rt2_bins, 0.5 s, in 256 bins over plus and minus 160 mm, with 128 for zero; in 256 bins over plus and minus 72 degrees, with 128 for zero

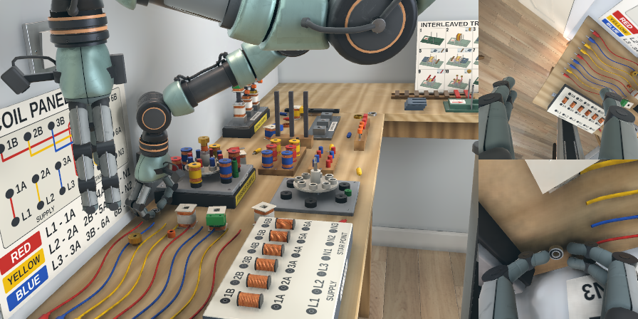R 520 -370 804, 9 -13 -99, 76 64 -2, 23, tips 0 -20 130, 12 20 130, -12 20 130. L 599 129 1081, 0 0 -100, 0 -100 0, 126, tips 0 75 145, 12 -74 147, -12 -74 147. Base. Camera 573 731 1288, -21 -92 -32, -97 24 -5

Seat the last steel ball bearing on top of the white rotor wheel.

0 128 128 128 128 128 128 240 128 133 128 128 121 128 128 120 128 128 128 128 128 128 128 0 128 128 128 128 128 128 128 128 128 128 128 128
